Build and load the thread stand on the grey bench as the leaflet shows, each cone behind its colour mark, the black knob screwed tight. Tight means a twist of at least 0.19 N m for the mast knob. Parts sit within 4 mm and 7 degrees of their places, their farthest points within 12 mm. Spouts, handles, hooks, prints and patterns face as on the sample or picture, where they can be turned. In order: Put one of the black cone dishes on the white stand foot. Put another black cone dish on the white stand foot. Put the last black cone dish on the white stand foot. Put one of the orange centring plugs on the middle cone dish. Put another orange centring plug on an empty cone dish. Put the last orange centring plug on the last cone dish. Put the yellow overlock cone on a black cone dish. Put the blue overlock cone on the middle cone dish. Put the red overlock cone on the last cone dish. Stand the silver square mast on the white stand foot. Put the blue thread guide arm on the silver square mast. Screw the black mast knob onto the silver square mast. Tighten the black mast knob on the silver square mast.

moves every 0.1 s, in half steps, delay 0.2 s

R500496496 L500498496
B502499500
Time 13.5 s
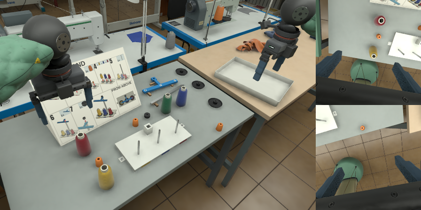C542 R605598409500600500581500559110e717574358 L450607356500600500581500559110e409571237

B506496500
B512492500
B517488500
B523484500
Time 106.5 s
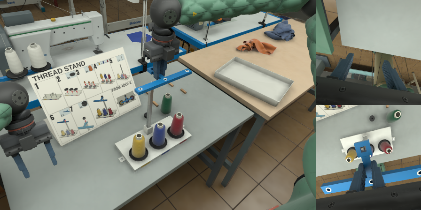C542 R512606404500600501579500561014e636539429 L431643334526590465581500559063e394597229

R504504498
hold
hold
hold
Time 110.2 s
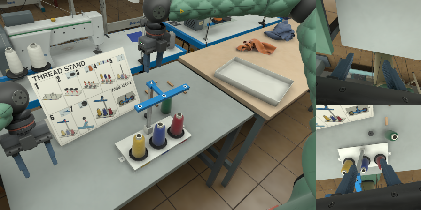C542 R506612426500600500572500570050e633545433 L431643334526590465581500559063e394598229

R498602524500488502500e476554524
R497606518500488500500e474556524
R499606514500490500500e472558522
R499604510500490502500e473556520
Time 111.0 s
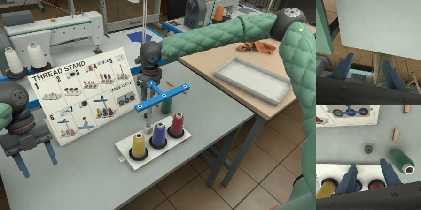C542 R504657435500600500560500580050e627566442 L431643334526590465581500559063e394598229

R502554500
R504532500500496502500
R504516500
hold
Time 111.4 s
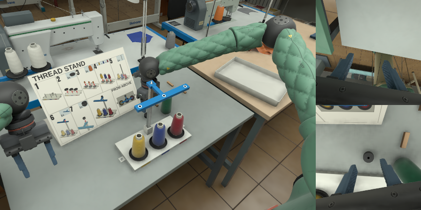C542 R504672435501600500556500583050e623574444 L431643334526590465581500559063e394598229

hold
hold
hold
R502506500
R502518500
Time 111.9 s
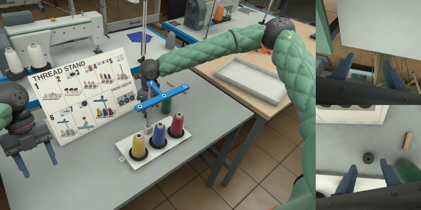C542 R504674435500600500555500583050e623575444 L431643334526590465581500559063e394598229

R502530500
R502538500
R502536500e478522504
R504528500
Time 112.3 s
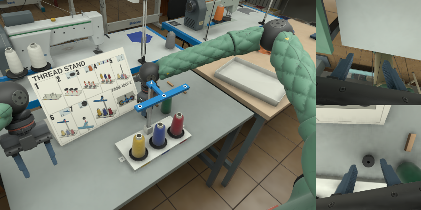C542 R504678435500600500555500583050e623577445 L431643334526590465581500559063e394598229

R502516500
R502510500
R502504500
hold
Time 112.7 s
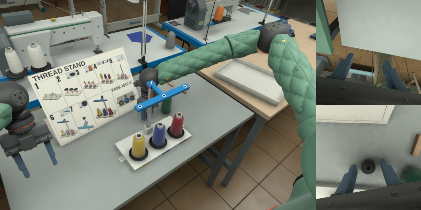C542 R504684435500600500555500583050e621580445 L431643334526590465581500559063e394598229

hold
hold
R502496500500500500469
hold
hold
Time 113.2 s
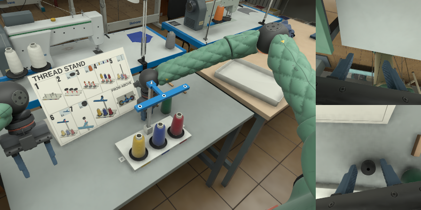C542 R504685435500600500555500583050e621580446 L431643334526590465581500559063e394598229

hold
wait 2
R504492500
R504478500
R502456498500498500500
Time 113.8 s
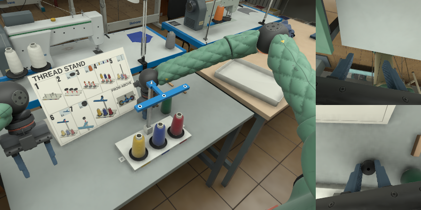C542 R504685435500600500555500583027e621580446 L431643334526590465581500559063e394598229

R502428498500494500500
R502406498500490500500e505462492
R504398496500488500500e505458490
R502390496500484500500e505462490
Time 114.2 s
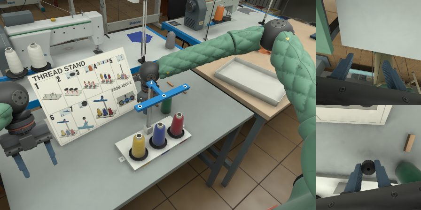C542 R504674435500600500553500585027e623577445 L431643334526590465581500559063e395598229

R502394496500484500500e505466490
R502390494500484500500e503464488
R503390492500486500500e501464488
R505394490500486500500e499466488
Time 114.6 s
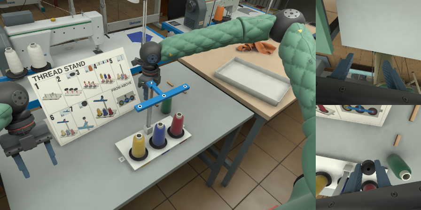C542 R504652434500600500543500590027e627567442 L431643334526590465581500559063e394598229

R503392488500484500500e497466488
R505396482500484500500e495468486
R504392478500486500500e495468486
R506396469500486500500e493466484
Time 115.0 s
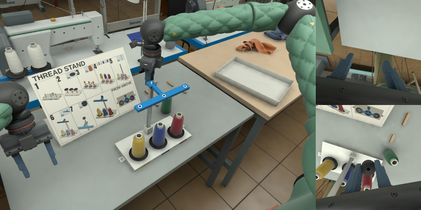C542 R504629432500600500533500594027e630558439 L431643334526590465581500559063e394597229

R505406460500486500500e489468485
R508424443500486500500e487472487
R509450427500486498500e485478491
R510478423500486498500e481486493
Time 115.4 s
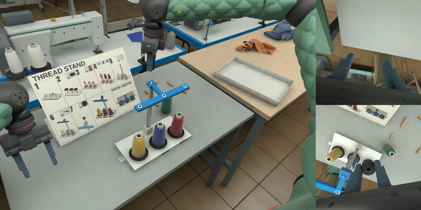C542 R505609425500600501523500597027e631549435 L431643334526590465581500559063e394598229

R509504433498490500500e482500499
R507518455498492500500
R504520480
R504514494
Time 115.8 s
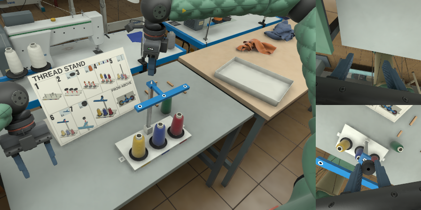C542 R506606410500600500514500599027e630545433 L431643334526590465581500559063e394598229

hold
hold
hold
R504504500
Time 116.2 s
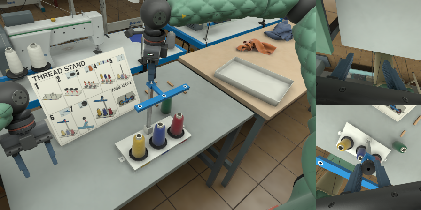C542 R506608409501600500513500599027e630546434 L431643334526590465581500559063e394598229

R504512500
R502514500
R502510500
R502506500
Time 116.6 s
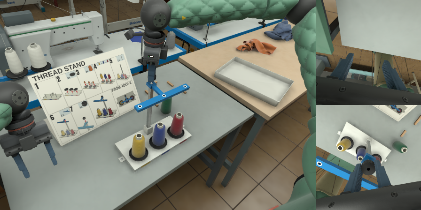C542 R506610408501600500513500599027e630547434 L431643334526590465581500559063e394598229

R504506498
R504506498
R504506500
hold
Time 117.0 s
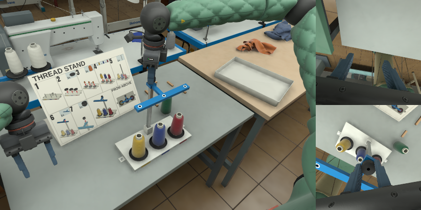C542 R506612408501600500513500599027e629548434 L431643334526590465581500559063e394598229

hold
R504502500500544500500e494488494
R504502500500588500500e491470485
R504502500500608500500
R504502500500610500500e491468483
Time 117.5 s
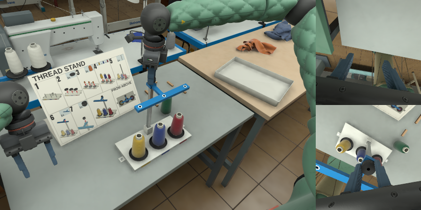C542 R506613408501600500524500597027e629547434 L431643334526590465581500559063e394598229

R504502500500608500500e490462479
R504502500500608500500
R504502500500608500500e486462477
R504502500500608500500
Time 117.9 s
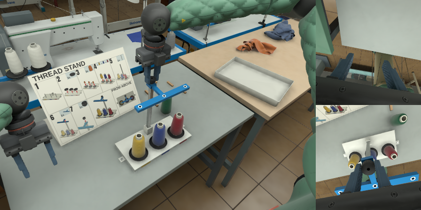C542 R506613408500600500586500552027e630538429 L431643334526590465581500559063e394598229

R504502500500610500500e484456469
R504502500500608500500
R504502498500608500500e479454465
R504502498500610500500
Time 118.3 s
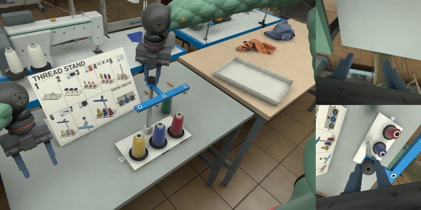C542 R506613408500600500597500475027e629529423 L431643334526590465581500559063e394598229

R504502498500608500500e473452458
R504502498500610500500
R504502498500610500500e466448448
R504502498498610500500
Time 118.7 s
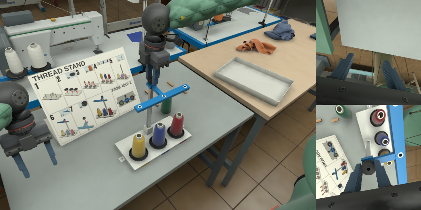C542 R506613408499600500551501414027e627518414 L431643334526590465581500559063e394598229

R504502500498610500500e457448441
R504502500500610500500
R502500498500608498500
R502500498500608498500e445454432
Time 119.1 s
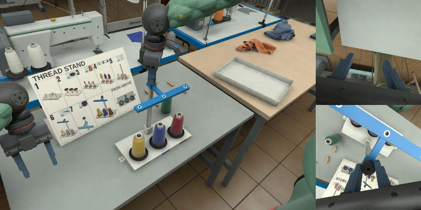C542 R506613408499600500473500404027e623506402 L431643334526590465581500559063e394598229

R502500500500610500500e449464442
R504500500500608500500e466488474
R504500502500608500500e478502500
R504500502500608500500e481508509
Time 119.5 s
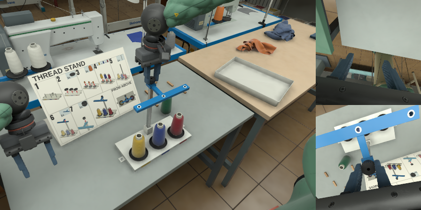C542 R506613408500600501413500451027e615495387 L431643334526590465581500559063e394598229

R502500500500610500500e481508509
R502500498500610500500e479508510
R502500498500606500500e479508510
R502500500498608500500e481510511
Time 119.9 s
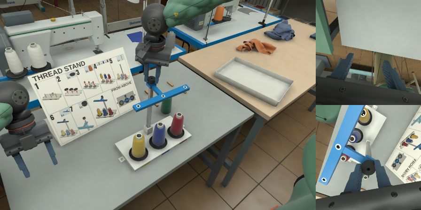C542 R506613408500600501404500529027e615494386 L431643334526590465581500559063e394598229

R504500500498610500500e483512513
R504500500498602500500e483512513
R504500500498562500500e483512513
R502500498498524500500
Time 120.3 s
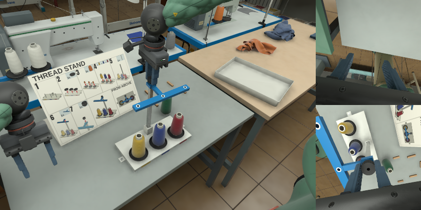C542 R506613408500600501454499589027e614494385 L431643334526590465581500559063e394598229

R502500498
hold
R504500498500500500514
hold
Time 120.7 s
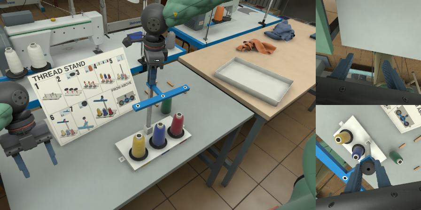C542 R506613408500600500480500598027e614494385 L431643334526590465581500559063e394598229

hold
hold
R502496500500490500500
R502496500500452500500
